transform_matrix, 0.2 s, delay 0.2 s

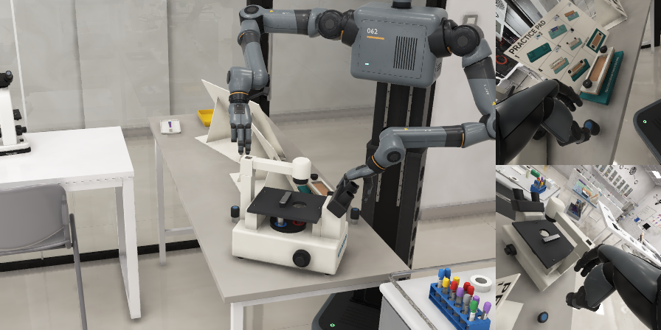R 523 -334 288, 0 2 -100, 89 45 2, 45, tips 17 16 123, 26 77 125, 6 77 125, -13 40 66. L 318 -22 97, 0 -2 -100, -8 100 -2, 45, tips 17 -16 123, 26 -78 125, 6 -78 124, -13 -40 67. Base. Camera 2276 550 1059, -82 -41 -39, -45 89 2
right matrix: -0.452 0.892 0.005 0.523 0.892 0.452 0.024 -0.334 0.019 0.015 -1.000 0.288; gripper: 0.045; thumb: 0.017 0.016 0.123; index: 0.026 0.077 0.125; middle: 0.006 0.077 0.125; ring: -0.013 0.040 0.066
left matrix: -0.997 -0.079 0.000 0.318 -0.079 0.997 -0.015 -0.022 0.002 -0.015 -1.000 0.097; gripper: 0.045; thumb: 0.017 -0.016 0.123; index: 0.026 -0.078 0.125; middle: 0.006 -0.078 0.124; ring: -0.013 -0.040 0.067
base: 0.000 0.000 0.000

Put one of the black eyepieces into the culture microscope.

right matrix: -0.564 0.826 0.000 0.508 0.826 0.564 0.018 -0.364 0.015 0.010 -1.000 0.196; index: 0.027 0.078 0.125; ring: -0.013 0.041 0.066
left matrix: -0.997 -0.079 -0.001 0.318 -0.079 0.997 -0.015 -0.022 0.002 -0.015 -1.000 0.097
